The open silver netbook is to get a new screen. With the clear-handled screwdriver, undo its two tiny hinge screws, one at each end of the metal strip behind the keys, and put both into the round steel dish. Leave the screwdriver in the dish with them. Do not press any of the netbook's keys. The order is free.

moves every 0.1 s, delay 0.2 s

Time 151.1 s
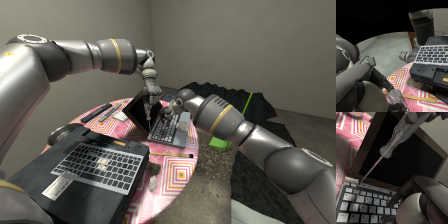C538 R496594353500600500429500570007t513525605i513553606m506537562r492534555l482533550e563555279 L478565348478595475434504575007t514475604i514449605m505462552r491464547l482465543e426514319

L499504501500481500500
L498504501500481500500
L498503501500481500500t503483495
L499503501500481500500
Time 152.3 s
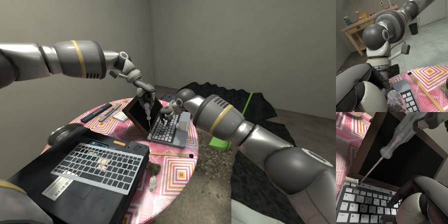C538 R496594353500600500429500570007t513525605i513553606m506537562r492534555l482533550e563555279 L478565348503595468400504503007t510475604i514449605m505462552r491464547l482465543e404514308

L499503500500481500500
L498504500499481500500
L498504500499481499500
L499503499500481499500t508482495i502516494
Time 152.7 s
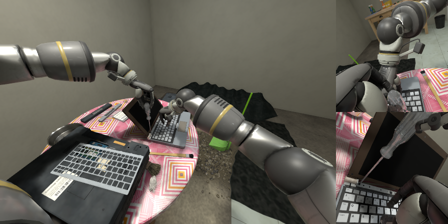C538 R496594353500600500429500570007t513525605i513553606m506537562r492534555l482533550e563555278 L478565348511595470403503476007t510476604i514449605m505462552r491464547l482465543e397514302

L499503499500480500500
L499504500500480500500
L499504500500481499500
L499504499499482499500
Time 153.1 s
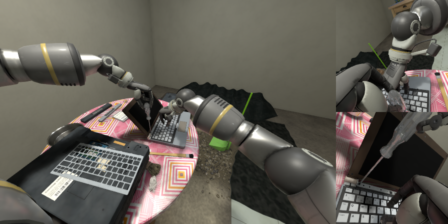C538 R496594353500600500429500570007t513525605i513553606m506537562r492534555l482533550e563555279 L477565348519595474414504450007t510475604i513449605m505462552r491464547l482465543e392514297

L499504499499487500500t509482494
hold
hold
L500504500
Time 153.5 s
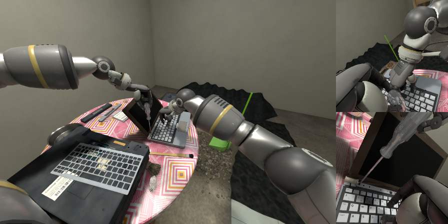C538 R496594353500600500429500570007t513525605i513553606m506537562r492534555l482533550e563555279 L477565348523595478423504436007t511475604i513449605m505462552r491464547l482465543e389514294

hold
hold
hold
hold
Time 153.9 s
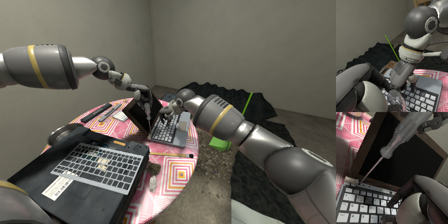C538 R496594353500600500429500570007t513525605i513553606m506537562r492534555l482533550e563555279 L477565348523595478423504436007t511475604i513449605m505462552r491464547l482465543e389514294

Lt510483494
L500504500499498499500
L500504500499492499500
L499504499500485500500
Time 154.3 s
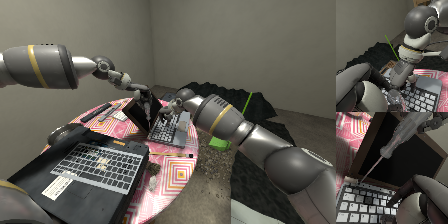C538 R496594353500600500429500570007t513525605i513553606m506537562r492534555l482533550e563555278 L477565348524595478424504435007t513475604i513449605m505462552r491464547l482465543e389514294

L499503498500481500500
L500504499499480499500
L500504499499480499500
L499504499499480500500
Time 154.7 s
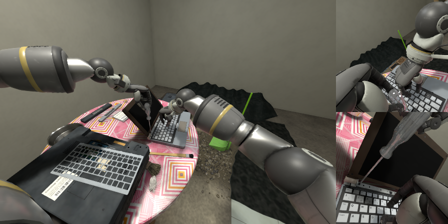C538 R496594353500600500429500570007t513525605i513553606m506537562r492534555l482533550e563555279 L477565348529594485442504419007t514475604i513449605m505462552r491464547l482465543e387514292

L499504499499479500500
L500503499499479500500t506483495
L500504498499480500500
L500504498500480499500
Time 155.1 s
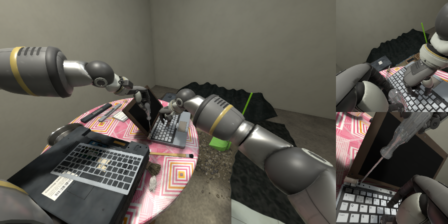C538 R496594353500600500429500570007t513525605i513553606m506537562r492534555l482533550e563555278 L477565348532595493468504405007t514475604i513449605m505462552r491464547l482465543e387513291

L500504498500480499500
L500503498499480500500
L500503499499480500500
L501503499499480500500
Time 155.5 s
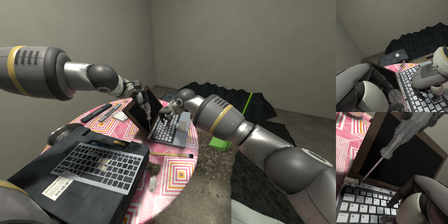C538 R496594353500600500429500570007t513525605i513553606m506537562r492534555l482533550e563555278 L477565348533594503496504400007t513476604i513449605m505462552r491464547l482465543e389510293

L501504498499480500500
L501503498500480499500
L500503498500479499500
L500504499499479500500
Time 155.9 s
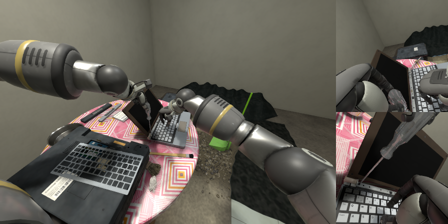C538 R496594353500600500429500570007t513525605i513553606m506537562r492534555l482533550e563555279 L477565348531594512525504403007t513476604i513449605m505462552r491464547l482465543e395505298

L501504499499480500500
L501504498499480500500
L501504498500480500500
L501505499500480500500
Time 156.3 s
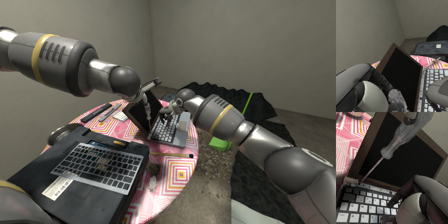C538 R496594353500600500429500570007t513525605i513553606m506537562r492534555l482533550e563555279 L477565348526595520552504415007t513476604i513449605m505462552r491464547l482465543e405499303

L500504499499480499500
L500504499499480499500
L501505499499480500500
L501504499499480500500
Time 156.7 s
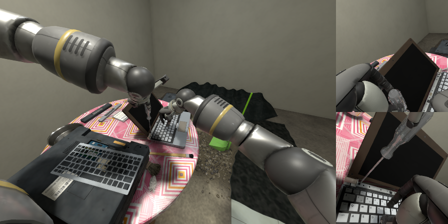C538 R496594353500600500429500570007t513525605i513553606m506537562r492534555l482533550e563555279 L477565348519594527575504433007t513476604i513449605m505462552r491464547l482465543e414495308

L501504499499479500500
L501504499500479499500
L501504499500480499500
L501505499499481500500
